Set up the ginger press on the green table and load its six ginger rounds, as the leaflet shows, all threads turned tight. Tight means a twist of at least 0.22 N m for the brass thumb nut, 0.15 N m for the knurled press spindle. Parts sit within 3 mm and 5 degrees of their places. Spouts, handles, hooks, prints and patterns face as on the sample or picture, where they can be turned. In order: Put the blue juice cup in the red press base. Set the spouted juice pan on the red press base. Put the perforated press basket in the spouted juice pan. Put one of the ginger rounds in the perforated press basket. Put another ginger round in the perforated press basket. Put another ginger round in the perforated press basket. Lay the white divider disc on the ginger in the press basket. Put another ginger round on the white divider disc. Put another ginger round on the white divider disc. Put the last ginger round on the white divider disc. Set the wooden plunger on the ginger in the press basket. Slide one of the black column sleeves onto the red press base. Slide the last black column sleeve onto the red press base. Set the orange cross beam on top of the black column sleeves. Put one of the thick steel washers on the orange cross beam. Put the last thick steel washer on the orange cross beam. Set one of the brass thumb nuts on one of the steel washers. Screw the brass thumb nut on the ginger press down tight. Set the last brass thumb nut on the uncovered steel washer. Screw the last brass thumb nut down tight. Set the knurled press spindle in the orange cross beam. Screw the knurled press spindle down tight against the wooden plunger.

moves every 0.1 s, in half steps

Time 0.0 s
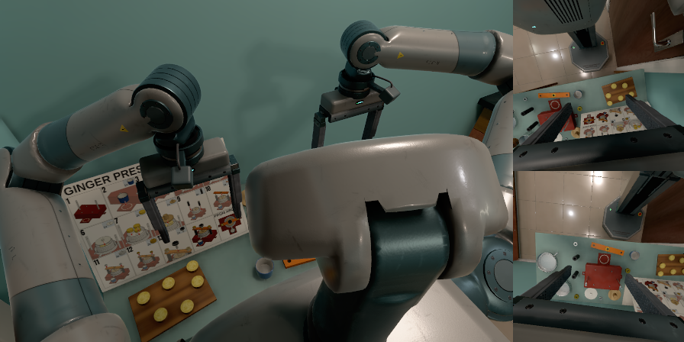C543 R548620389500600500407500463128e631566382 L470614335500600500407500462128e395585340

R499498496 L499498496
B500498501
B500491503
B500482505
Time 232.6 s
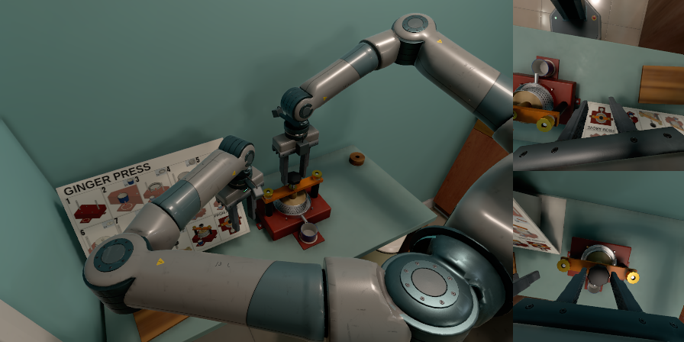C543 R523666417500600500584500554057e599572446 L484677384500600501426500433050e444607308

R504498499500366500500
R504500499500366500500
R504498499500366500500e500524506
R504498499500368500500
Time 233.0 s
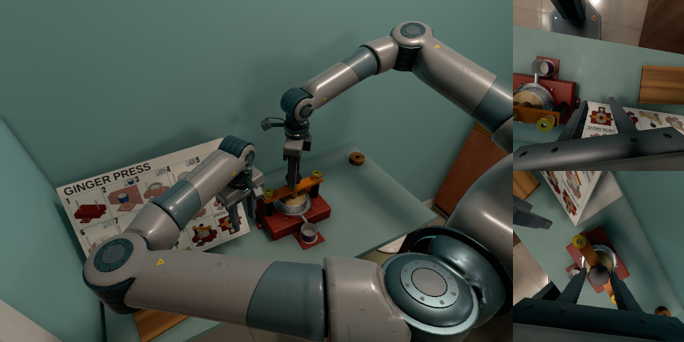C543 R523666417500600500517500599057e599577448 L484677384500600501426500433050e444607308

R503498501500368500500
R504500499500368500500
R504498499500368500500
R504498499500366500500e499516503
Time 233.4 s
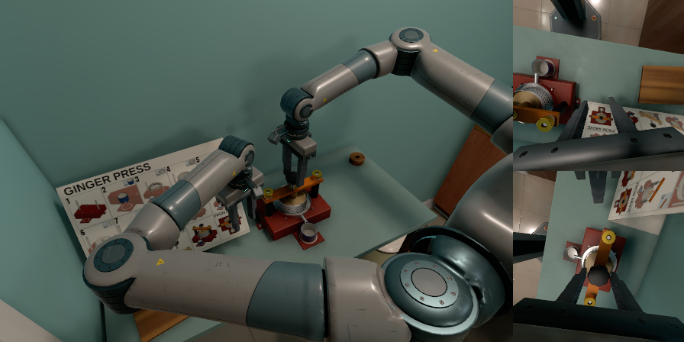C543 R523666417500600500439500579057e600580449 L484677384500600501426500433050e444607308

R504498499500366500500
R504498499500368500500
R504498499500368500500
R503498501500368500500
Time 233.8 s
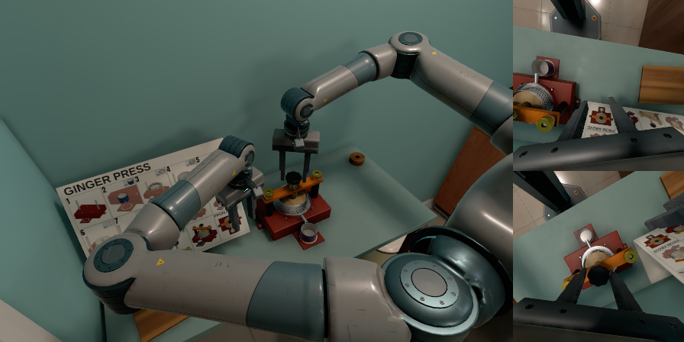C543 R523666417500600500400500508057e600583450 L484677384500600501426500433050e444607308

R503498501500366500500
R504500499500366500500e498512501
R504498499500382500500
R504498499500460500500
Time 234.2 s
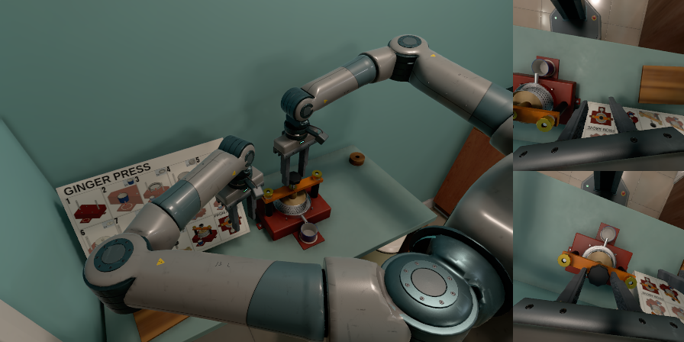C543 R523666417500600500423500437057e601585450 L484677384500600501426500433050e444608308

R502498499500548500491
R502498499500608500500
R504498499500628500500
R504498499500632500497
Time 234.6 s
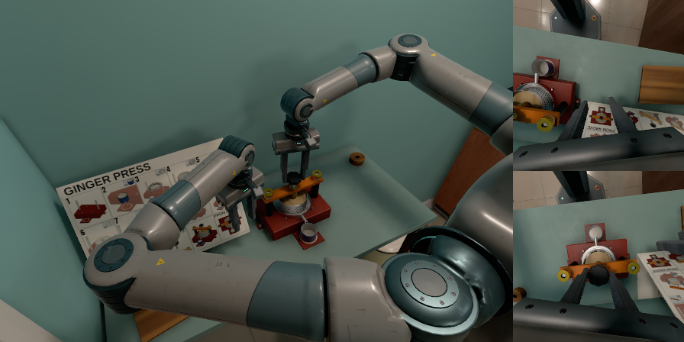C543 R523666417500600500400500493048e600585450 L484677384500600501426500433050e444608308

R504498499500632500500e496484495
R504498499500632500500
R504498499500632500496
R504498499500634500508
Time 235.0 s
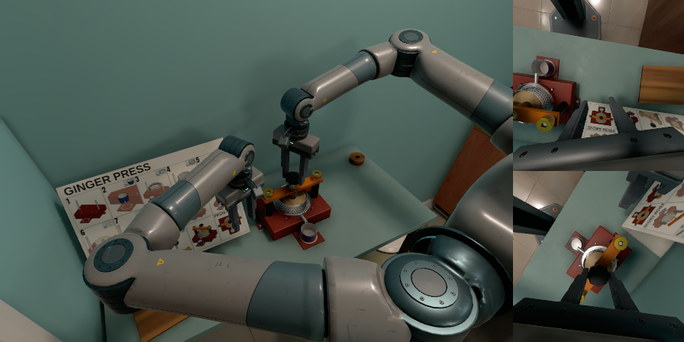C543 R523666417500600500427500569048e600582450 L484677384500600501426500433050e444608308

R504498499500634500500
R504498499500632500500e495480493
R504498499500632500500
R504498499500632500500
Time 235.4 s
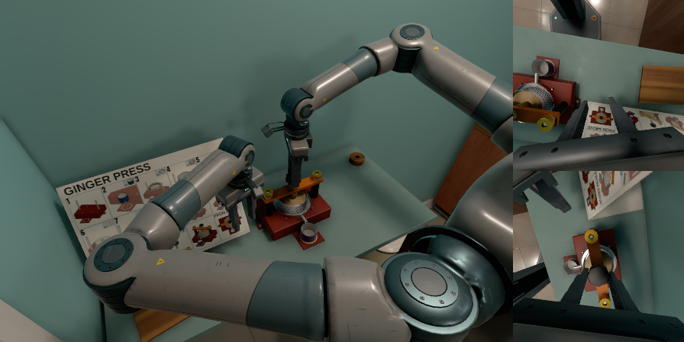C543 R523666417500600500501500600048e600578449 L484677384500600501426500433050e444607308

R504498499500634500500
R504498499500632500500
R504498499500632500500
R504498499500632500500e491476488
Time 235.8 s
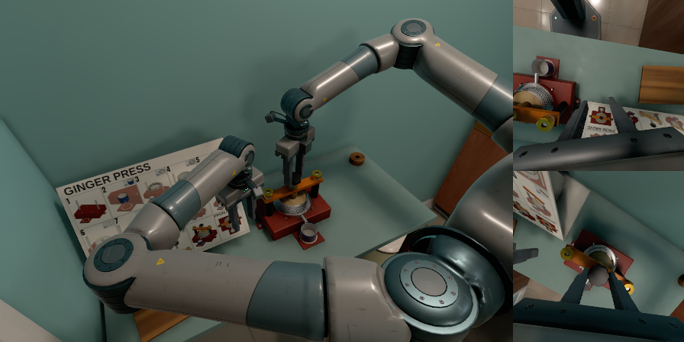C543 R523667418500600500575500567048e599575447 L484677384500600500426500433050e444607308

R504498499500634500500
R504498499500634500500
R504498499500632500500
R504498499500632500500
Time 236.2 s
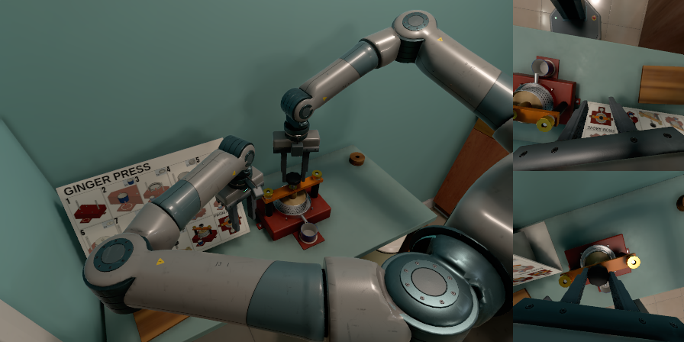C543 R523667418500600500599500490048e598570445 L484677384500600501426500433050e444607308

R504498499500624500500
R504496499500586500500
R504496499500544500500
hold
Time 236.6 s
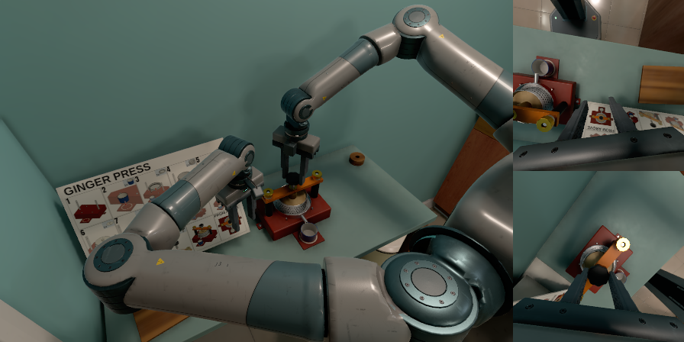C543 R523667417500600500583500444048e598566444 L484677384500600500426500433050e444607308

hold
hold
R504496499500454500510
R504496499500406500508e499522507
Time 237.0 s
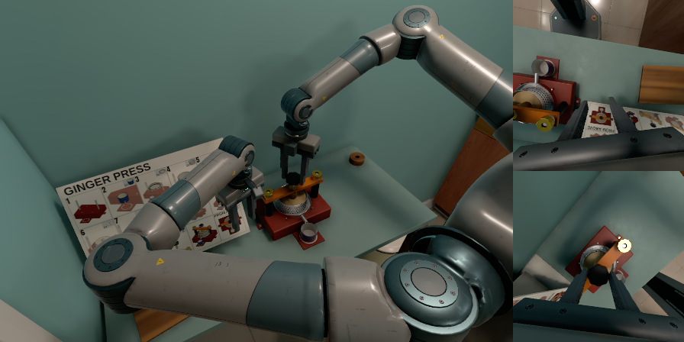C543 R523667417500600500590500457058e598567444 L484677384500600501426500433050e444607308

R504496499500374500500
R503498501500368500500
R503500501500368500500
R502500499500368500500
